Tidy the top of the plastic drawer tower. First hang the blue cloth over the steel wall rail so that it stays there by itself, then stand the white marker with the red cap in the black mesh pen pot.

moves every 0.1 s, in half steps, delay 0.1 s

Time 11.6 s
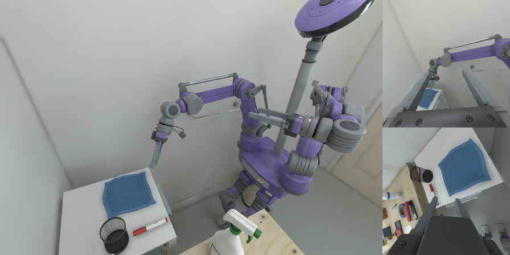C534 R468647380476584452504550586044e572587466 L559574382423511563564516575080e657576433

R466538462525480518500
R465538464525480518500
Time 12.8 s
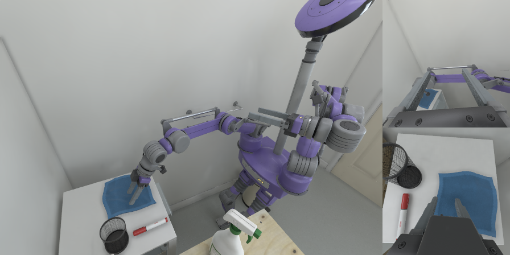C534 R447674359457588481458500591044e552624439 L559574382423511563564516575080e657576433

R500500500500498500500
hold
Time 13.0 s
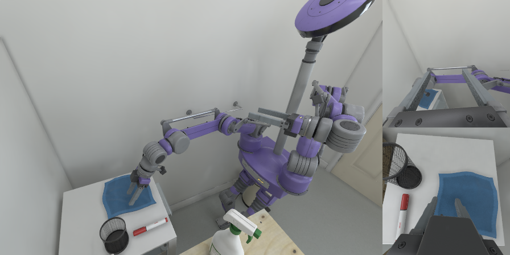C534 R447674359457588480458500591044e552624439 L559574382423511563564516575080e657576433

hold
R500502500
R500508500
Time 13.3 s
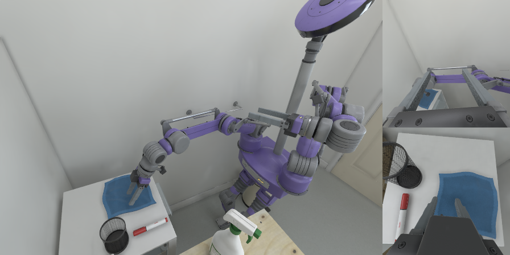C534 R447674359457588480458500591044e552624439 L559574382423511563564516575080e657576433

R500516500
R500524500
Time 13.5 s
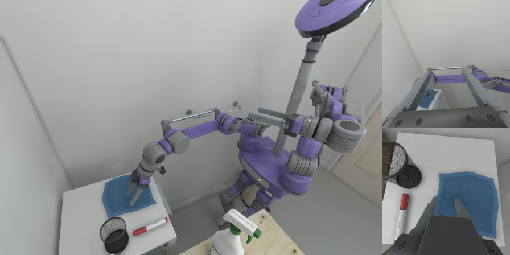C534 R447676359457588480458500591044e552624439 L559574382423511563564516575080e657576433

R500528500
R500530500
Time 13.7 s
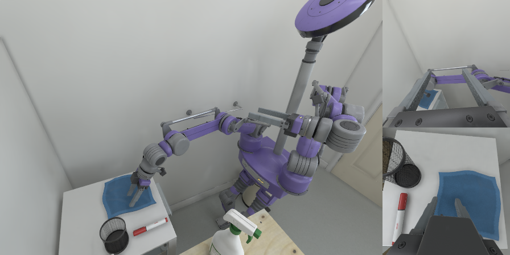C534 R447678359457588480458500591044e552624439 L559574382423511563564516575080e657576433

R500530500
R500526500
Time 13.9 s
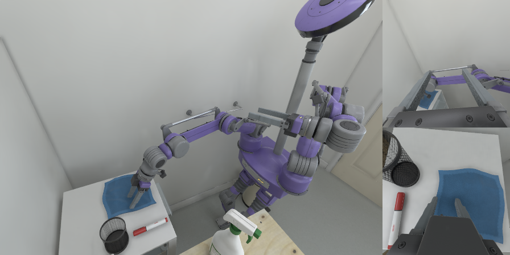C534 R447682359457588480458500591044e552623439 L559574382423511563564516575080e657576433

R500520500
R502512500
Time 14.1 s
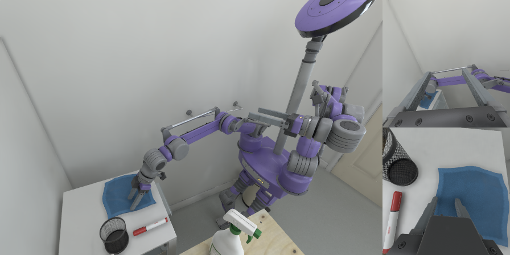C534 R447684359457588480458500591044e552623439 L559574382423511563564516575080e657576433

hold
hold
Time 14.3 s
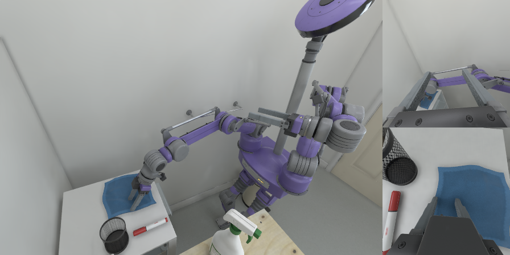C534 R447685359457588480458500591044e553623440 L559574382423511563564516575080e657576433

R498504498500500500490
hold
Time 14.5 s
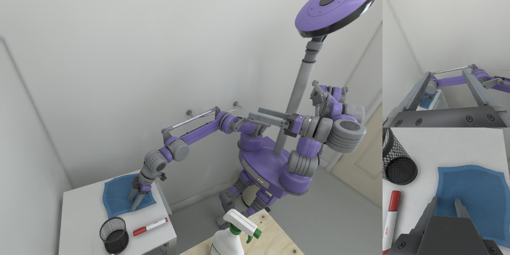C534 R447685359457588480458500591044e553623440 L559574382423511563564516575080e657576433

hold
R498504500500500498497
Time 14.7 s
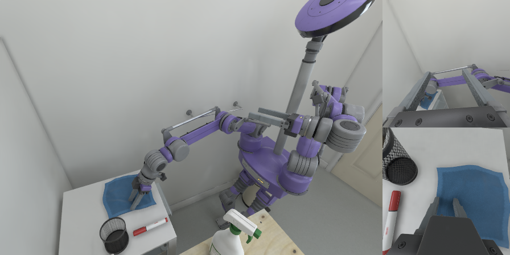C534 R447685359457588480458500591034e553623440 L559574382423511563564516575080e657576433

R498504500500500498490
hold
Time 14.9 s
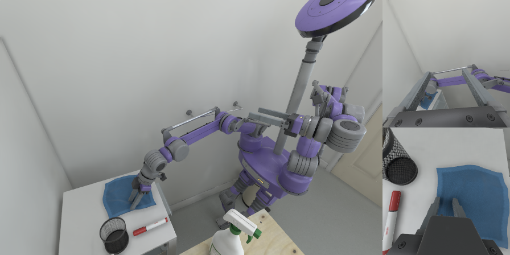C534 R447685359458588480458500591024e552623439 L559574382423511563564516575080e657576433

R500504500500500500509
hold
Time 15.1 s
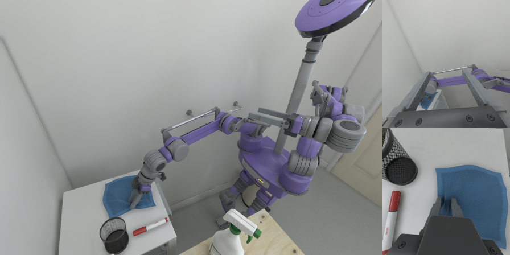C534 R447685359457588480458500591024e552623439 L559574382423511563564516575080e657576433

hold
hold
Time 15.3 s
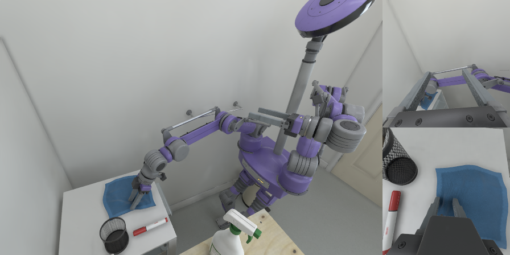C534 R447685359457588480458500591033e552623440 L559574382423511563564516575080e657576433

R498504498500500500490
hold
hold
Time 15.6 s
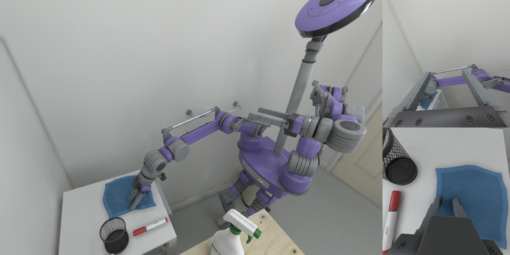C534 R447685359457588480458500591031e553623439 L559574382423511563564516575080e657576433

R500504500500500498497
hold
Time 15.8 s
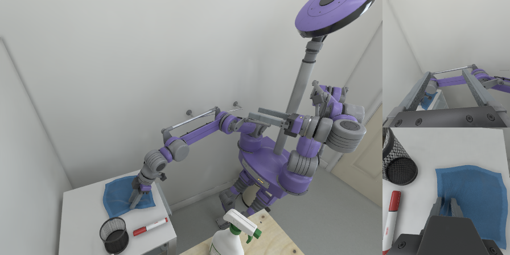C534 R447685359457588480458500591021e552623439 L559574382423511563564516575080e657576433

hold
R498504500500502500490
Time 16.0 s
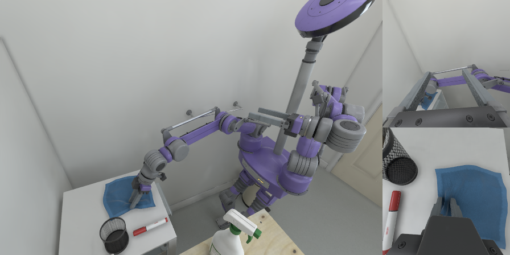C534 R447685359458588480458500591021e552623439 L559574382423511563564516575080e657576433

hold
hold
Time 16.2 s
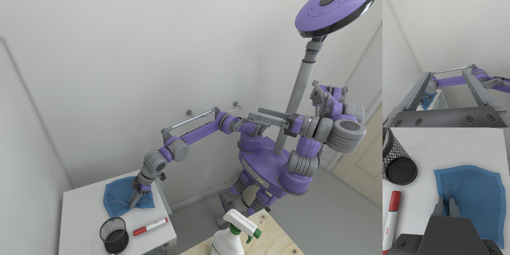C534 R447685359457588480458500591011e552623439 L559574382423511563564516575080e657576433

hold
R500504500500498500494
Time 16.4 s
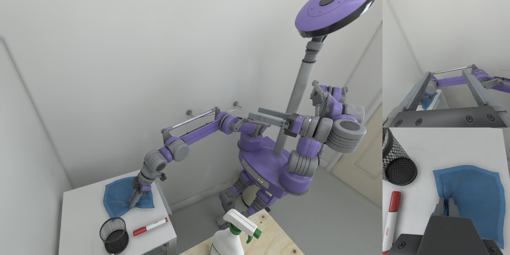C534 R447685359457588480458500591011e552623439 L559574382423511563564516575080e657576433

R500504500500498500494
R498504500
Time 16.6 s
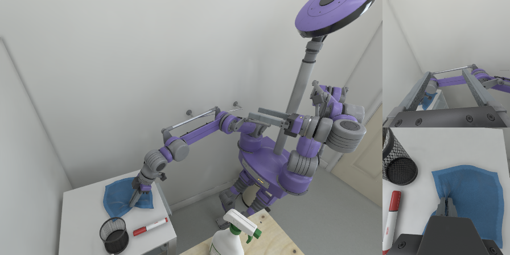C534 R447685359457588480458500591005e553622440 L559574382423511563564516575080e657576433

hold
hold
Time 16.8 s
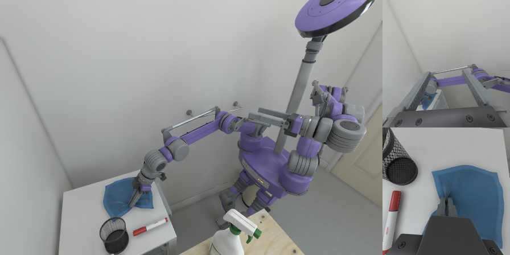C534 R447685359457588480458500591005e553623440 L559574382423511563564516575080e657576433

R498504500502502500490
hold
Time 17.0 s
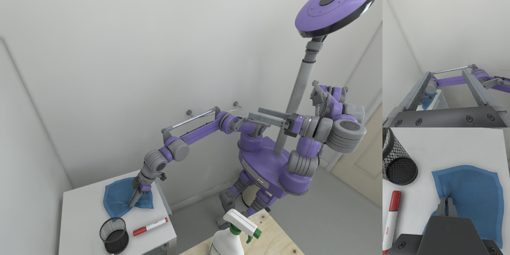C534 R447685359457588480458500591004e553623439 L559574382423511563564516575080e657576433

hold
hold
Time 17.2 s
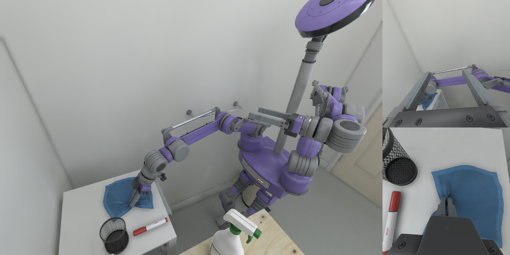C534 R447685359457588481458500591004e553623439 L559574382423511563564516575080e657576433

hold
R501492504
R504478511
